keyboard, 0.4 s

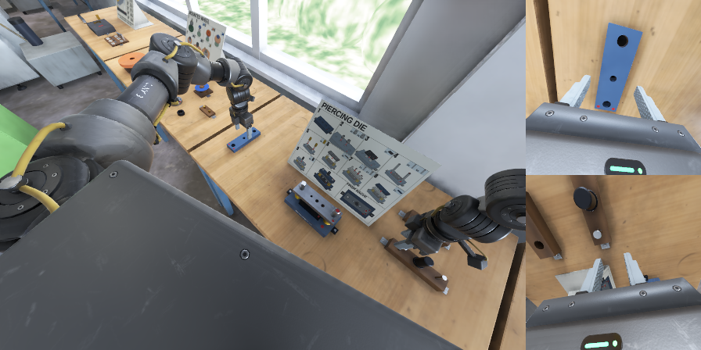R 427 558 113, 0 100 0, -73 0 -69, 38. L -95 613 628, 0 100 0, 69 0 -72, 78. Base. Camera 676, 0 85 53, 100 0 0

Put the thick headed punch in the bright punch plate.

R> d33 f22 s8
